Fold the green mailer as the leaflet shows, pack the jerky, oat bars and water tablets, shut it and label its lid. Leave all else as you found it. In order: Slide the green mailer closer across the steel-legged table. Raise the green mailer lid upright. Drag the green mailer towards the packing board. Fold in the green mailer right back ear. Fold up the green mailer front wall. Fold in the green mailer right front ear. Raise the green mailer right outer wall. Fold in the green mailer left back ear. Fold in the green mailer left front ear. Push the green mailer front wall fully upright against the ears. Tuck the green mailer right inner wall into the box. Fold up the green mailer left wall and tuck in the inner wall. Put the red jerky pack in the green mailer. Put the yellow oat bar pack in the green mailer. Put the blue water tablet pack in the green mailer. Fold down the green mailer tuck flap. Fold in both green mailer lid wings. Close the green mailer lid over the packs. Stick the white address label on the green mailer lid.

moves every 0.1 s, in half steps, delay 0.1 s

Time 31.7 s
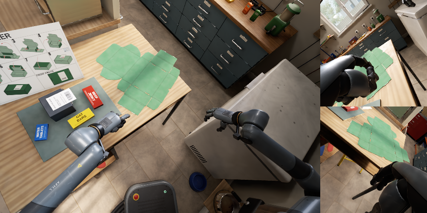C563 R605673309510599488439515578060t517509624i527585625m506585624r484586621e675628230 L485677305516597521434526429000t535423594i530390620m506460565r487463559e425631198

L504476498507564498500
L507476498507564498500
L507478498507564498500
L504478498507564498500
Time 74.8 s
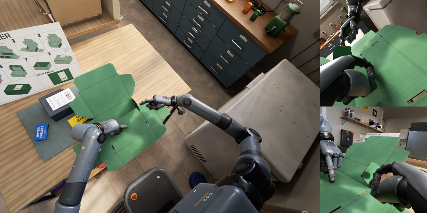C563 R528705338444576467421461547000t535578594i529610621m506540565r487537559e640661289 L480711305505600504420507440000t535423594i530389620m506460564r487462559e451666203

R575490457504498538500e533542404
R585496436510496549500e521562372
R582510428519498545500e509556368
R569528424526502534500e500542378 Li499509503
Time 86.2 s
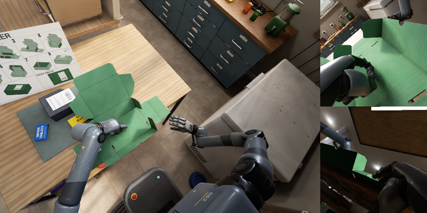C563 R566729322409534522466406508096t518491623i529606623m506605625r483598623e645658286 L480711305505600504420507440000t535423594i530390621m506460564r487462559e451666203

hold
Rm500501500
hold
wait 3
R488496508504512511500t500512502i499491501m500495500r500495500
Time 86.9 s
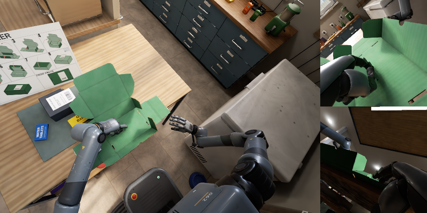C563 R566729322409534522466406508096t517487622i529606623m506607625r482607621e645658286 L480711305506600504420507440000t535423594i530390621m506460564r487462559e451666203

R473494522506522521500t500518502i499486501m500489500r501490500e478538492
R453500541504516520500t500517501i499486500m500488500r501489500e458544503
R441498555504506511500t500513500i499488500m500488500r501489500e449536516
R457472540502496504500t500506500i499494500m500488500r501489500
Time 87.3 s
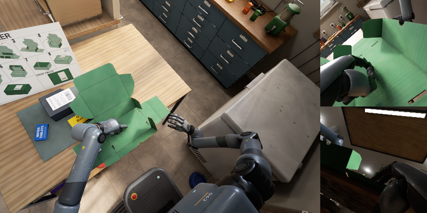C563 R559728329408522532479402507073t517504623i528591624m506596624r483596621e637666286 L480711305505600504420507440000t535423594i530390621m506460564r487462559e451666203

R483442517500490500500t500505500i499494500m500489500r501489500
R495420503500480494500t500506500i500498500m500501500
R491412498499470489500t500512500i500495500m500502500
R478410494498464485500t500516499i499492500m500501500
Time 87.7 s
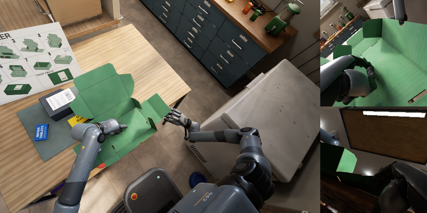C563 R555715332405524522477403505057t517512623i527585625m506586625r484584621e644653292 L480711305505600504420507440000t535423594i530390620m506460564r487462559e451666203

R465412491496464478500t500512499
R452416488497470470500t500492500i500502500m500496500
R442422481501476466500i501507500m500496500
R435434468502478464500i501509500m500498500
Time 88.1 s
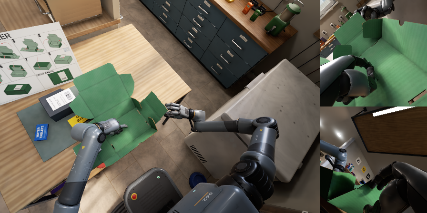C563 R546696329409542499458409500046t517519623i526578624m506584625r484584621e648633297 L480711305506600504420507440000t535423594i530390620m506460564r487462559e451666203

R433452455503480463500i501507500
R430468447504480461500
R427484444506480463500t500499500e479474524
R430500450506480466500
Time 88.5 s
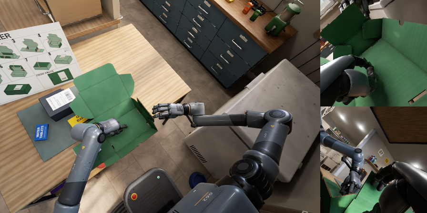C563 R532688318426566488435425489056t517511623i527585624m506583625r484584621e646623300 L480711305505600504420507440000t535423594i530390620m506460564r487462559e451666203

R435512456506482468500
R445522463505488476500i500501500
R463522473504494483500
R495504496501500496500i500499501 Li499511504
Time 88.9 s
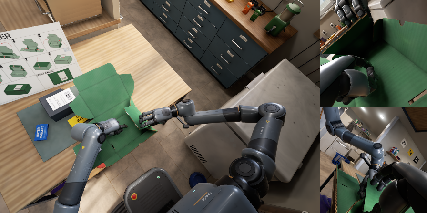C563 R520691309444581484422441478058t517511623i527586624m506583625r484584621e639625306 L480711305506600504420507440000t535423594i530390621m506460564r487462559e450667203

R527486521497504513500
R554484542495510524500i500498500
R569490555492514530500i500497500 Li499512504
R575500560493518536500
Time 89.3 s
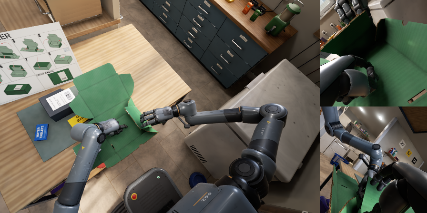C563 R527688314435574485428433483057t517510623i527585625m506583625r484584621e645623301 L480711305506600504420507440000t535423594i530390621m506460564r487462559e450667203

R572512560494522537500i500498500
R568528556495522536500
R565542554496522531500 Li499510503
R553548546499518526500
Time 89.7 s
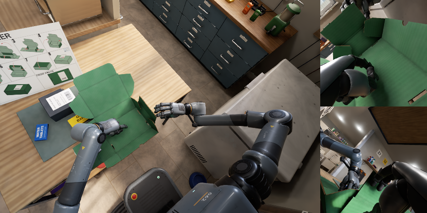C563 R542691326416554493446416495056t517510623i527582625m506583625r484584621e648629297 L480711305505600504420507440000t535423594i530390621m506460564r487462559e450667203

R542550537500516521500t500497500i500503500m500503500r500502500
R537542519493520520500t500492500i501509500m500508500r499508500
R538532499481524518500t500487500i501513500m500512500r499512500e505522486
R540520479468530515500m500510500
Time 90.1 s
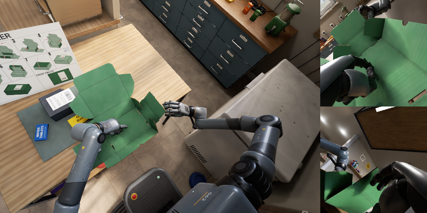C563 R551700331408539503461408506066t517506624i527588625m506588625r484588622e648638295 L480711305506600504420507440000t535423594i530390621m506460564r487462559e451666203

R535512466457534513500
R513506469453538512500
R490498478451538513500
R473490482451536513500
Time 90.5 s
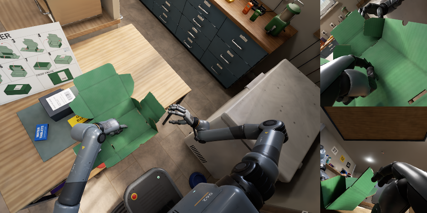C563 R556702326407533517477413544082t517497623i528595625m506596625r483596621e653637290 L480711305505600504420507440000t535423594i530390621m506460564r487462559e451666203

R463484484450534512500 L498516496
R461484490448532513500 Li499510502
R464486495448532513500
R469492499447532512500
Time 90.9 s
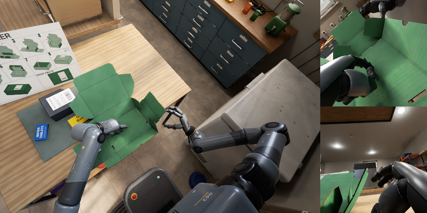C563 R549698323410532529502436577082t517497623i528596625m506596625r483596621e653638289 L480711305505600504420507440000t535423594i530390620m506460564r487462559e451666203

R473500500448530513500e485512514 Li499511503
R479506503454526513500e484516512 Li499512503
R486512504462522510500 Li499512504
R493510502476514506500
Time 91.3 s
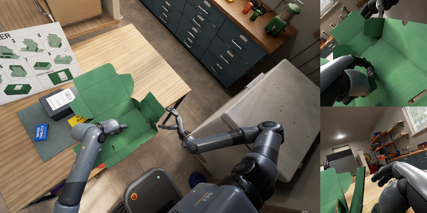C563 R544698323413534536525468591082t517497623i528596625m506596625r483596621e651642291 L480711305505600504420507440000t535423594i530390620m506460564r487462559e451666203

R496506502487506502500 Li499512504
hold
hold
hold
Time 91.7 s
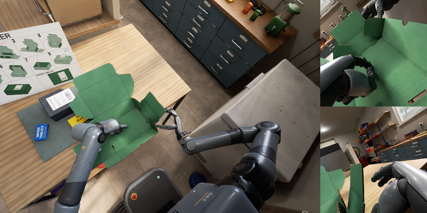C563 R543699323414536537530477593082t517497623i528596625m506596625r483596621e650642291 L480711305505600504420507440000t535423594i530390620m506460564r487462559e451666203

hold
hold
R500502503 Li499512504
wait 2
Li499511504
hold
R497500503501502498500t500501500
R482494508509510489500
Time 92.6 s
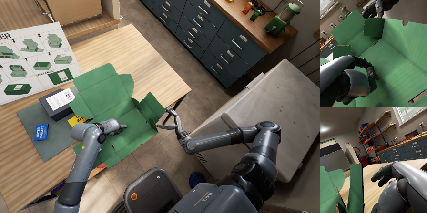C563 R543699324414536537530476592082t517497623i528596625m506596625r483596621e650642291 L480711305505600504420507440000t535423594i529390621m506460564r487462559e451666203

R466488515520518480500 Li499510503
R463486515525522477500i500499500m500499500
R470488511525518477500t500502500i500498500m500497500r500498500
R482492508527504481500t500504501i500499500m500499500
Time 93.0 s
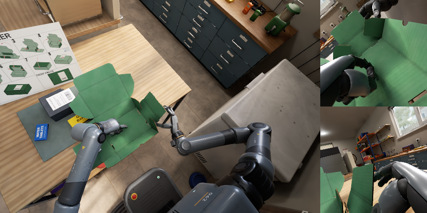C563 R538697326424540551536461585081t517498623i528595625m506596625r483596621e645651292 L480711305505600504420507440000t535423594i529390621m506460564r487462559e451666203

R495498506526488485500t500510501i500496501m500498500r500497500
R497500503526478491500t500517501i499492501m500496500
R497500503527476494500t501519500i499490501m500495500r500496500
R499500502525476493500t501527497i499485500m500491500
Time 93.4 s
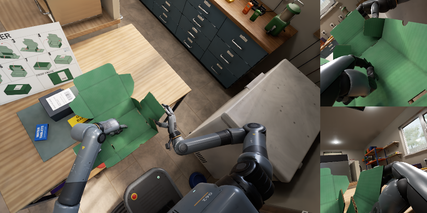C563 R536696327425537555526441576069t518506624i528591626m506593625r483593621e643653293 L480711305505600504420507440000t535423594i530390621m506460564r487462559e451666203

R497502500524476491500t501527494i499483498m500490499r500495500
R498504499522476490500t499519495i499484497m500489498 Li499510503
R497506497520476489500t498505498i499491498m500494499
R497506497519478487500t497493501i500497499m500499500r500498500 Li499510502
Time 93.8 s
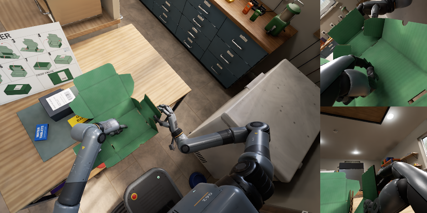C563 R535696327418533546507425566027t521535620i526576624m506580623r484588621e645648293 L480711305505600504420507440000t535423594i530390621m506460564r487462559e451666203

R497506497516480485500t496486503i500501500m500499501r501494500
R494508498513480482500t496479503i501506501m500502501
R493508496513482479500t496483502i500502501m500498501r501493500e502470513 Li499511503
R493508496513482476500t496485501i500501501m500499501
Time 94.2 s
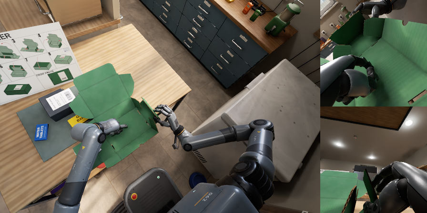C563 R534696326416538538489418556041t519523623i527579625m506580624r484582621e646643295 L480711305505600504420507440000t535423594i530390620m506460564r487462559e451666203

R493508496511484475500t497495500i500499500m500498500r500498500 Li499512504
R492510493511484470500t498502500i500499500r501494500
R492508493510486467500t499509499i500496499
R494506495508488473500 Li499511504
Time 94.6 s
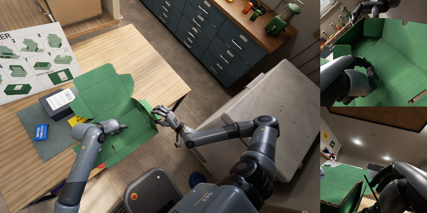C563 R532698324421551532466418546043t518520623i527580625m506578624r485577622e647635297 L480711305505600504420507440000t535423594i530390620m506460564r487462559e451666203

R496506499507492480500m500499500
hold
R497502500501500498500
R497496500499506507500t499497500r500501500
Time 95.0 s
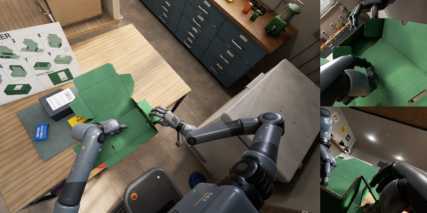C563 R532699324426559532455421541036t518526623i527579624m506577624r485574621e647633298 L480711305505600504420507440000t535423594i530390621m506460564r487462559e451666203

R496492499499510513500t500493501i500498500m500501500r500503500
R494490498502512515500t500488501i500502500m500503500r499507500
R493490496505514515500t500492500i500500501m500501500r500504499
R493490496505514512500t500490500i500505500m500505500r499507499
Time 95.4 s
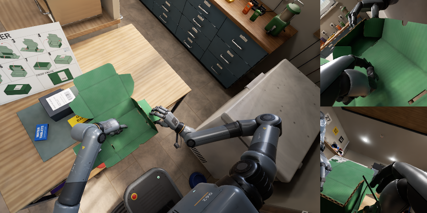C563 R531696323423551538466417543045t517518624i526579624m506579624r485578621e646638297 L480711305505600504420507440000t535423594i530390621m506460564r487462559e451666203

R491490495505514507500t499495500i500502500m500501500r500501500
R487492491507516501500t499489500i501507500m500506500r499506500 Li499510503
R484492491508520499500t499494500i500503500m500502500r500501500
R491494498499520507500t500493500i501508500m500507500r499507500
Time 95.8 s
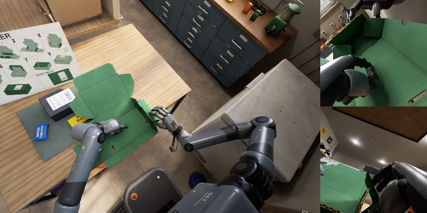C563 R529694321426546550475413542058t517509623i527585625m506583624r484583621e644645296 L480711305505600504420507440000t535423594i530390621m506460564r487462559e451666203

R503498505486520517500t500498500i500504500m500503500r500503500
R514502515474518530500t500497500i501507500m500506500r499506500e494522495
R521504518467516538500i500501500m500503500r500503500
R526506504472512532500t500498500i500501500m500504500r500503500
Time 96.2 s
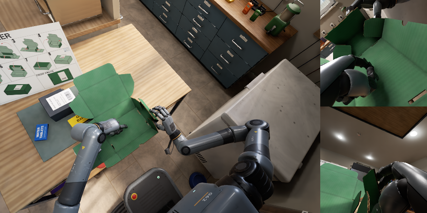C563 R531693323427541555496417556069t516505623i528591625m506588624r484588621e643650295 L480711305505600504420507440000t535423594i530390621m506460564r487462559e451666203

R529504485483508520500t501504500i500498500m500497500r500497500
R533502471492504509500t501510500i499493500m500490500r501491500
R538498472498500499500t500513500i499488500m500488500r501488500 L498512496
R559482512502482483500t500511500i499488500m500489500r501489500e550406488 L500494497
